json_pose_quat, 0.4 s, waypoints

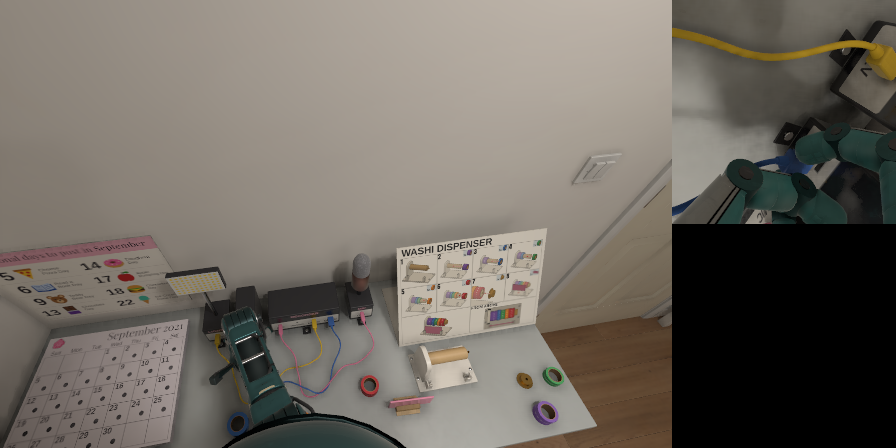R 506 151 33, 52 10 -85, 85 1 53, 26, tips 0 30 106, 16 9 137, -14 8 135. Base. Camera 109 -14 913, 67 -12 -74, -18 -98 0
{"arm": {"position": [0.506, 0.151, 0.033], "rotation": [0.161, 0.666, 0.693, 0.225], "gripper": 0.026, "thumb": [0.000, 0.030, 0.106], "index": [0.016, 0.009, 0.137], "middle": [-0.014, 0.008, 0.135]}, "base": [0.000, 0.000, 0.000]}

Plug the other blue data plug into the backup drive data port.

{"arm": {"position": [0.515, 0.150, 0.033], "gripper": 0.011, "index": [0.000, 0.000, 0.124], "middle": [-0.002, 0.001, 0.126]}}
